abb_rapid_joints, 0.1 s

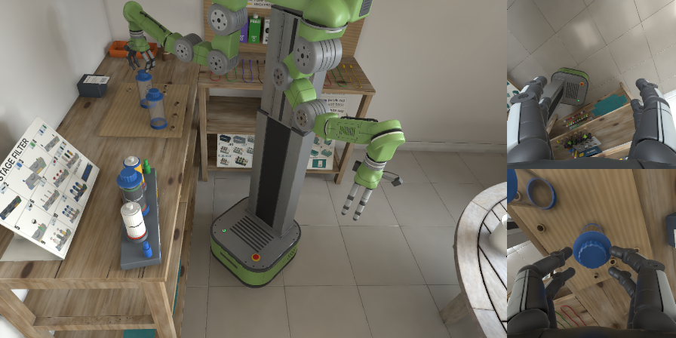R joints 77 6 72 32 57 -143 49, 187 -672 216, 0 1 -100, 35 -94 0, 54, tips 18 -35 146, 18 35 146, -18 35 146, -18 -35 146. L joints 72 -42 94 66 106 164 -136, 179 509 222, 0 0 -100, 98 20 0, 126, tips 18 74 147, 18 -74 147, -18 -74 147, -18 74 147. Torso joints 837. Base. Camera 947 687 965, -57 -46 -68, -68 73 8
T_ROB_R: MoveAbsJ [77.4,5.5,72.3,32.5,56.8,-143.4,48.6], vmax, fine, tool0;
T_ROB_R: g_MoveTo 53.6;
T_ROB_R: Set_thumb [18.3,-35.0,146.3];
T_ROB_R: Set_index [18.4,34.6,145.9];
T_ROB_R: Set_middle [-18.4,34.8,146.4];
T_ROB_R: Set_ring [-18.4,-35.0,146.2];
T_ROB_L: MoveAbsJ [72.5,-42.0,93.6,66.4,105.6,164.2,-135.7], vmax, fine, tool0;
T_ROB_L: g_MoveTo 126.1;
T_ROB_L: Set_thumb [18.4,74.0,146.6];
T_ROB_L: Set_index [18.4,-74.1,146.5];
T_ROB_L: Set_middle [-18.4,-74.1,146.5];
T_ROB_L: Set_ring [-18.4,74.1,146.5];
Set_torso [837.0];
Set_base [0.0,0.0,0.0];

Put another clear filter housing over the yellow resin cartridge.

T_ROB_R: MoveAbsJ [77.3,5.1,69.6,34.3,54.6,-140.6,46.5], vmax, fine, tool0;
T_ROB_R: g_MoveTo 54.1;
T_ROB_R: Set_thumb [18.3,-34.8,146.3];
T_ROB_R: Set_index [18.4,34.9,145.9];
T_ROB_R: Set_middle [-18.4,34.4,146.4];
T_ROB_R: Set_ring [-18.4,-34.9,146.3];
Set_base [0.1,0.0,0.0];
